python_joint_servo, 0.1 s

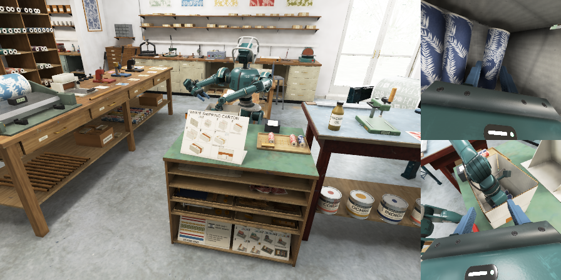R joints 64 45 -47 87 -61 77 -55, 513 -128 239, 0 87 -50, 100 0 -1, 70. L joints 97 9 -117 78 -93 47 95, 560 -33 49, 32 -23 -92, 31 -89 33, 40. Torso joints 374. Base. Camera 2136 871 786, -78 -45 -44, -51 86 1
right.servo_j([1.113, 0.780, -0.820, 1.514, -1.070, 1.341, -0.957])
right.gripper.move(0.070)
left.servo_j([1.685, 0.152, -2.038, 1.359, -1.616, 0.816, 1.654])
left.gripper.move(0.040)
torso.move(0.374)
base.move(0.000, 0.000, 0.000)

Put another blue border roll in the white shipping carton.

left.servo_j([1.658, 0.143, -2.047, 1.338, -1.632, 0.800, 1.655])
left.gripper.move(0.055)
